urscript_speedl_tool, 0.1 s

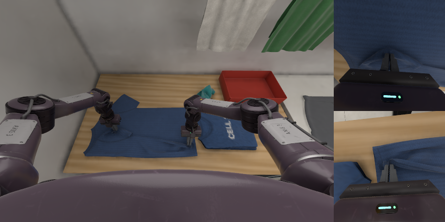R 137 787 257, 0 91 -41, -100 0 0, 3. L -334 786 352, 0 99 -16, 100 0 -1, 4. Base. Head 0 58. Camera 820, 0 85 53, 100 0 0

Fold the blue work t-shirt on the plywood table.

speedl(in_tool([0.013, -0.001, -0.011, 0.00, -0.04, 0.00]), a=5) # right
rq_move(255) # right
speedl(in_tool([-0.042, -0.001, -0.033, 0.00, 0.08, 0.00]), a=5) # left
rq_move(248) # left
set_base([0.000, 0.000, 0.00])
set_head([0.00, 0.00])
